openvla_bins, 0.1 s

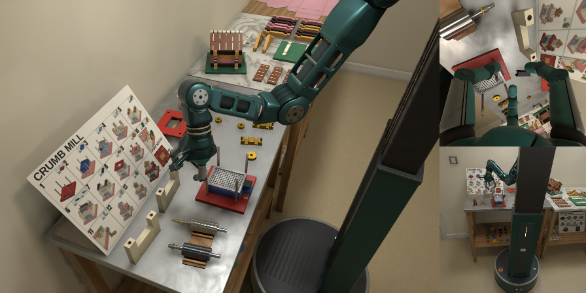R -77 55 930, -19 51 84, -37 -83 42, 50, tips 0 -34 153, 29 17 153, -29 17 153. Base. Camera 1700, 0 -72 -69

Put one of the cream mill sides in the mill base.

122 129 128 131 116 121 87 128 128 128 128 128 128 128 128 128 128 128 128
